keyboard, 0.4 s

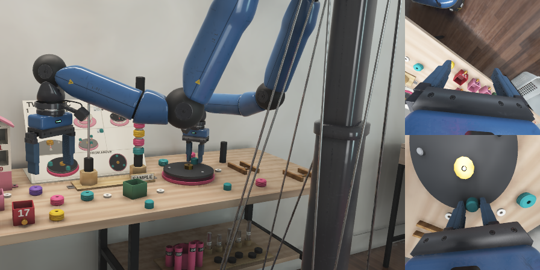R -5 459 1684, 0 100 0, -96 0 28, 36. L -346 314 1034, 0 100 0, -51 0 -86, 94. Base. Camera 1273, 1 21 98, 100 -6 0

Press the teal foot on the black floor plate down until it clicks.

R> r19 s1
